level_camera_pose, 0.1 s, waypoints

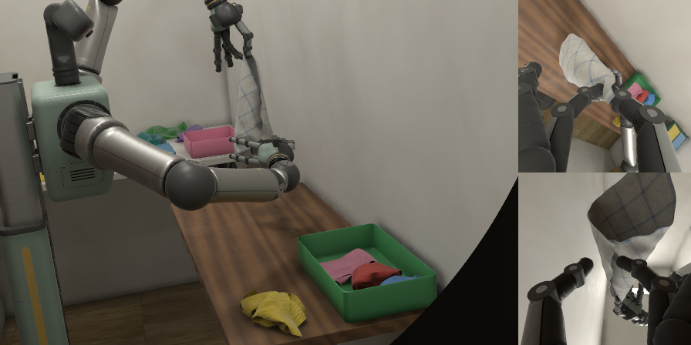R -14 448 1854, -12 -14 98, -99 0 -12, 27, tips 0 -23 145, 23 103 129, 0 22 147, -23 99 132. L -60 218 1949, 39 92 -9, 75 -38 -54, 0, tips 0 8 146, 23 -78 145, 0 -7 149, -23 -87 141. Base. Camera 686, -3 27 96, 100 9 0
R497612714488486598401500488027t500500500i500500500m500500500r500500500 L485555737539592491575462446000t500500500i500500500m500500500r500500500 B500500500

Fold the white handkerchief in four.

R494610719488488598401500487027m500501499r500503497 L485555737539592491575463446000t500489495m500518491 B500500499
